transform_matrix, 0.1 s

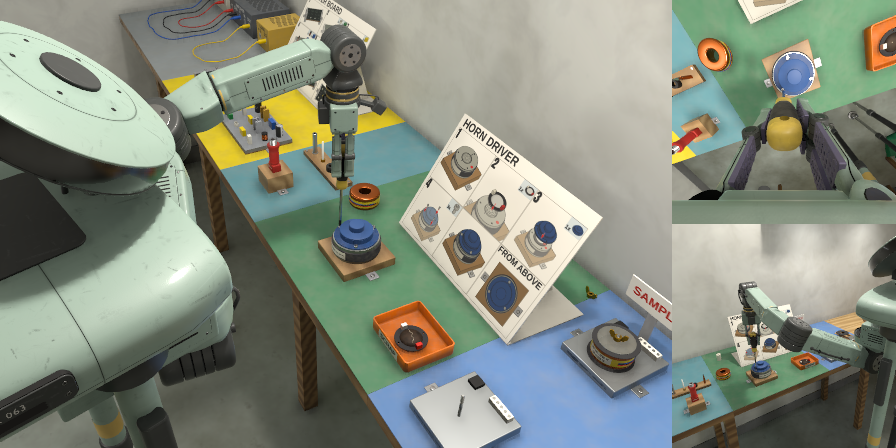R 703 216 236, 0 0 -100, -58 -81 0, 31. Base. Camera -5 -594 924, 51 60 -62, 76 -65 0
matrix: 0.815 -0.580 -0.002 0.703 -0.580 -0.815 -0.001 0.216 -0.001 0.002 -1.000 0.236; gripper: 0.031
base: 0.000 0.000 0.000

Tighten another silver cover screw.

matrix: 0.996 -0.086 -0.001 0.705 -0.086 -0.996 -0.002 0.216 -0.001 0.002 -1.000 0.236; gripper: 0.000
